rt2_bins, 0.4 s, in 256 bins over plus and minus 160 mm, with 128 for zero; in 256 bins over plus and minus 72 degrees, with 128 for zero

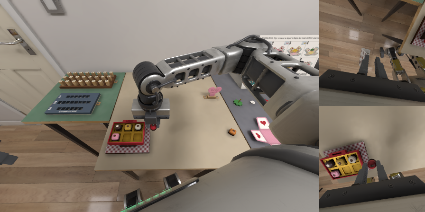R 314 -73 910, 0 -1 -100, -33 -94 1, 26. L 321 339 956, 0 0 -100, -33 -94 0, 18. Base. Head -20 50. Camera 112 -26 1266, 60 -22 -77, -34 -94 0

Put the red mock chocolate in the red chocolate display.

0 134 198 125 128 128 128 200 128 128 128 128 128 128 213 128 128 128 128 128
